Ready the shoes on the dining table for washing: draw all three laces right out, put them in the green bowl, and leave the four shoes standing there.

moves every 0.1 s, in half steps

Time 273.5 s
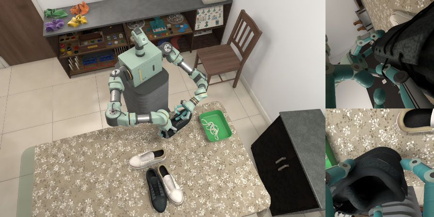C558 R499829408515598513406510533090t500443646i546522646m453522647e419766400 L517816422429530437521595521009t500500647i516491609m484490609e567831522

L505468491491498527500
L504470489496498524500
L504470489497498522500
L504470489499498523500
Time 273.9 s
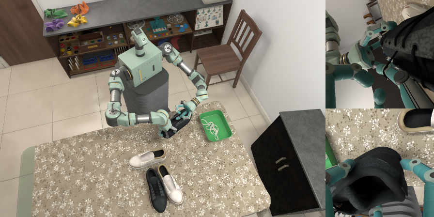C558 R499829408515598514406510533090t500443646i546522646m453522647e419766400 L518811420426515435506599516009t500501647i516491609m484490609e564834522

L504470489500498521500t500498500
L506470489500498521500
L506470489500498521500t500498499
L504472489498498520500
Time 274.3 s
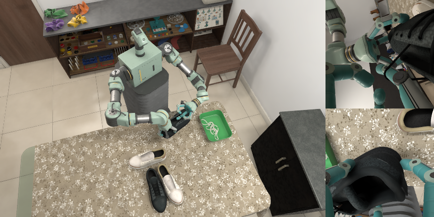C558 R499829408515598514406510533090t500443646i546522646m453522647e419766400 L518806418425507434495599516009t500500647i516491609m484490609e563835520

L502478492499498516500
hold
hold
hold
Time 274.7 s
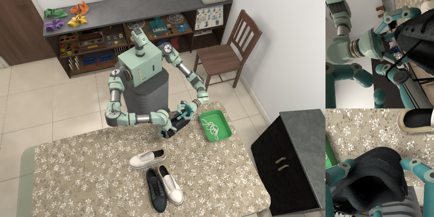C558 R499829408515598514406510533090t500442646i546522646m453522647e419766400 L519804417426501433488598515009t500500647i516491609m484490609e561836519

hold
hold
hold
hold
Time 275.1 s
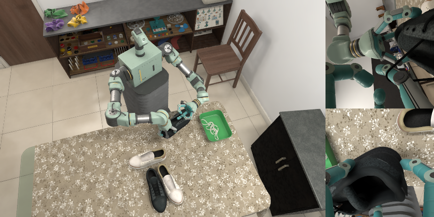C558 R499829408515598514406510533090t500442646i546522646m453522647e419766400 L519804417426501433487598515009t500500647i516491609m484490609e561836519

hold
hold
hold
hold
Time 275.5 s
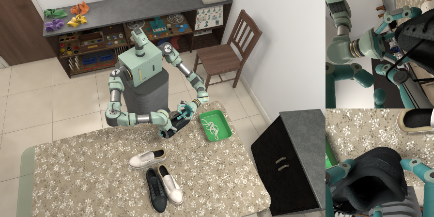C558 R499829408515598514406510533090t500442646i546522646m453522647e419766400 L519804417426501433488598515009t500500647i516491609m484490609e561836519

hold
hold
hold
hold
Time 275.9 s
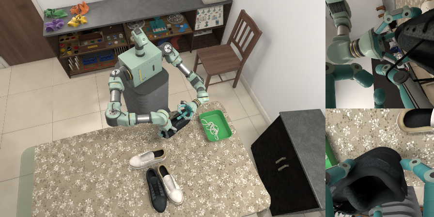C558 R499829408515598514406510533090t500442646i546522646m453522647e419766400 L519804417426501433488598515009t500500647i516491609m484490609e561836519

Lt500499499
hold
L501492503
L504486499
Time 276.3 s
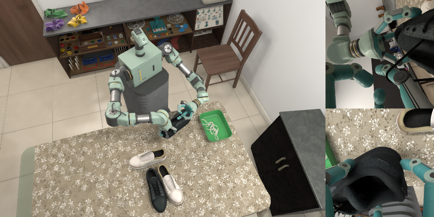C558 R499829408515598514406510533090t500442646i546522646m453522647e419766400 L519804417426501433488598515009t500499646i516491609m484490609e561836519

L508480496
L508476494502500501500t500499500
L509474492t500499500
L509474492
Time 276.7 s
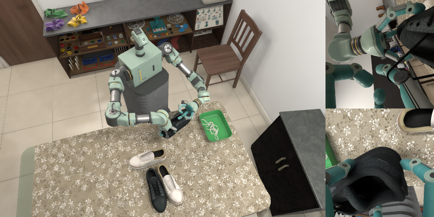C558 R499829408515598514406510533090t500442646i546522646m453522647e419766400 L520802416426501433487598516009t500500647i516491609m484490609e562834518

L511474493502502501500
L511474493
L511474493504500499500
L511472493
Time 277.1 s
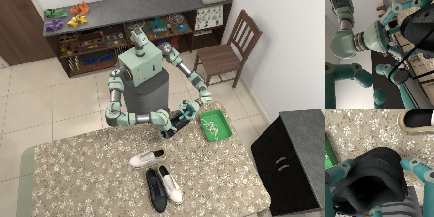C558 R499829408516598514406510534090t500442646i545522646m453521647e419766400 L522799415425501434487598517009t500500647i516491609m484490609e563831516

L511474493504500499500
Rt499528497i481486496m528476491 L511474493
L511472493
L511472493502500501500t500497499
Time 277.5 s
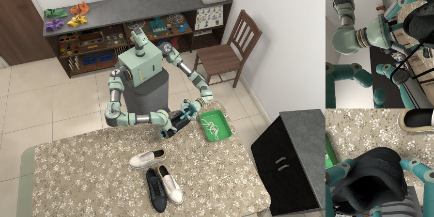C558 R499828408516598514406511534090t500442646i545522646m453521647e419766400 L524795413425503434487597519009t500501647i516491609m484490609e564827514

L511472493
L511472493502500501500
L511474493504500499500
L511474493
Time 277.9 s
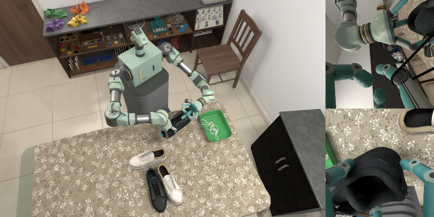C558 R499829408516598514407511534090t500442646i545522646m453521647e419766400 L525792411425503434486597520009t500500647i516491609m484490609e565824512

L511474493
L511474493503500499500
L511472493502502501500
L513474494
